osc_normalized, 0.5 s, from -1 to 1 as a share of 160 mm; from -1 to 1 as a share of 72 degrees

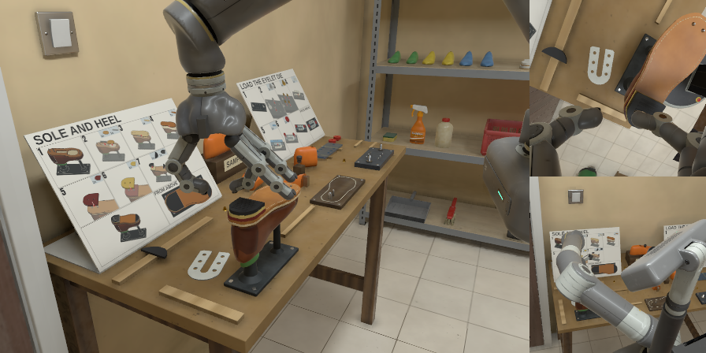R 605 105 186, -3 -8 -100, -98 -22 4, 36, tips 0 -32 158, 30 123 159, 0 28 159, -30 120 161. Base. Camera 327 727 471, 28 -89 -36, -96 -29 -2

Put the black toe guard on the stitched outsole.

[0.657, -0.165, -0.274, 0.039, 0.024, 0.522, 0.62, 0.000, 0.009, 0.004, 0.000, 0.037, -0.037, 0.000, 0.014, 0.009, 0.000, 0.030, -0.024, 0.000, 0.000, 0.000]
